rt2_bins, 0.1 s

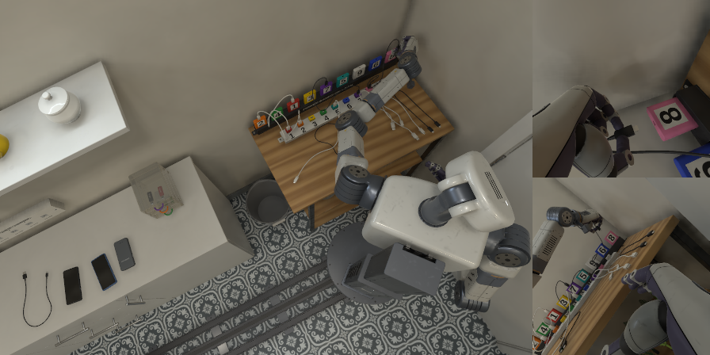R 346 -31 841, -3 100 2, 100 3 1, 96, tips 15 -12 123, 21 106 124, 4 106 125, -13 107 122, -28 104 102. L 811 279 975, 45 73 -51, -84 54 4, 2, tips 18 -35 106, 18 -58 108, 7 -45 63, -11 -43 56, -22 -42 51. Base. Camera -270 211 2256, 23 25 -94, 42 -90 -13

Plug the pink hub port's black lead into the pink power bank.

0 128 128 128 128 128 128 0 128 128 128 128 128 128 128 128 128 128 128 128 128 128 128 133 133 123 132 121 132 254 128 128 128 128 128 128 128 128 128 128 128 128 128 128 128 128 128 128
